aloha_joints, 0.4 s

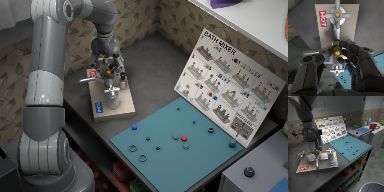R joints -50 51 -17 81 2 60 44, 566 401 140, 0 1 -100, 84 -55 -1, 26, tips 0 -22 175, 30 17 176, 0 27 179, -30 16 176. Torso joints 880. Base. Camera -219 -719 1343, 47 53 -71, 75 -66 0
[-0.864, 0.882, -0.305, 1.410, 0.031, 1.046, 0.765, 0.17, 0.000, -0.022, 0.175, 0.030, 0.017, 0.176, 0.000, 0.027, 0.179, -0.030, 0.016, 0.176, 0.880, 0.000, 0.000, 0.000]

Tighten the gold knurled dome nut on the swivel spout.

[-1.012, 0.934, -0.548, 1.404, 0.246, 1.111, 1.502, 0.07, 0.000, -0.011, 0.172, 0.030, 0.016, 0.176, 0.000, 0.014, 0.176, -0.030, 0.016, 0.176, 0.878, 0.000, 0.000, 0.000]
